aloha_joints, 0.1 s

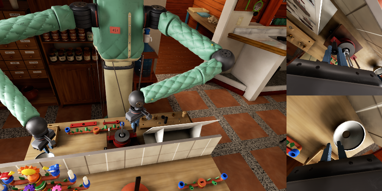R joints 83 66 -122 104 -106 54 -15, 635 -473 86, 0 0 -100, 86 -50 0, 20. L joints 83 31 -108 113 75 -72 -65, 632 19 211, 0 0 -100, 50 -87 0, 18. Torso joints 887. Base. Camera 1236 -127 975, -73 21 -65, 21 97 9
[1.445, 0.542, -1.891, 1.972, 1.303, -1.259, -1.132, 0.17, 1.440, 1.147, -2.126, 1.823, -1.844, 0.935, -0.258, 0.18, 0.887, 0.000, 0.000, 0.000]

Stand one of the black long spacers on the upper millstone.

[1.426, 0.531, -1.915, 1.950, 1.277, -1.231, -1.130, 0.08, 1.441, 1.148, -2.126, 1.824, -1.845, 0.936, -0.257, 0.18, 0.886, 0.000, 0.000, 0.000]
